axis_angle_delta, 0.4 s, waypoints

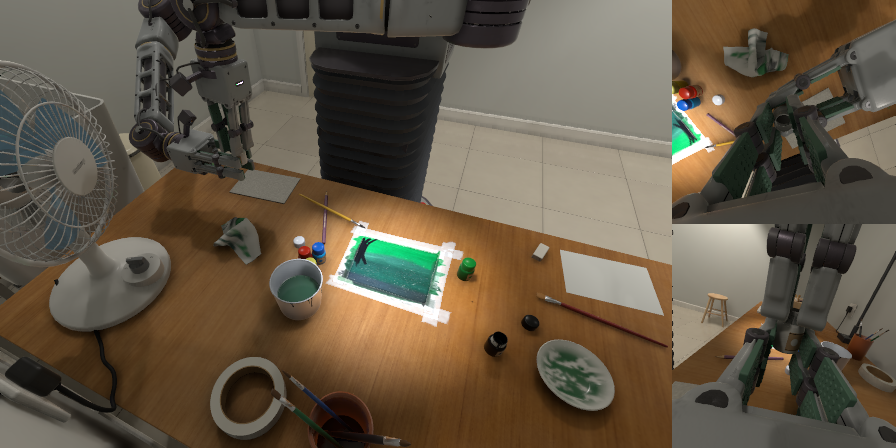R 527 -151 134, 0 100 -1, 100 0 0, 25. L 525 -146 184, 7 -1 -100, -16 -99 0, 18. Camera 962 266 525, -63 -30 -72, -40 92 -3

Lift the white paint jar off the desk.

right position: 0.0 -0.1 0.0; rotation: 0.20 -0.92 -0.33 0.1; gripper: 0.0
left position: 0.0 0.0 1.6; rotation: 0.02 0.03 1.00 3.5; gripper: 4.3
